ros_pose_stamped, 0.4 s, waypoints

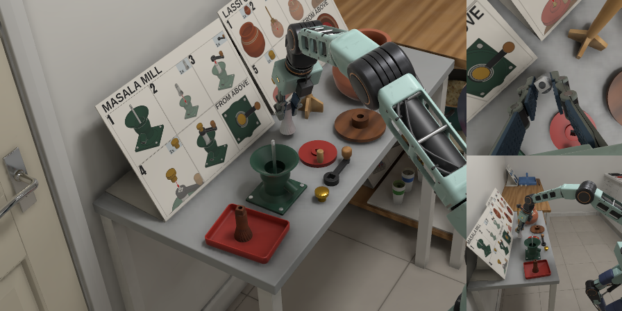R 764 -216 81, 38 -11 -92, -28 -96 0, 23. Camera -358 805 1202, 62 -46 -64, -65 -75 -9
pose: {position: {x: 0.7636, y: -0.2162, z: 0.0813}, orientation: {x: 0.970, y: -0.140, z: 0.197, w: 0.027}}
gripper: {position: 0.0233}

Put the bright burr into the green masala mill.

pose: {position: {x: 0.6888, y: -0.1248, z: 0.1920}, orientation: {x: 0.976, y: -0.080, z: 0.201, w: 0.016}}
gripper: {position: 0.0125}
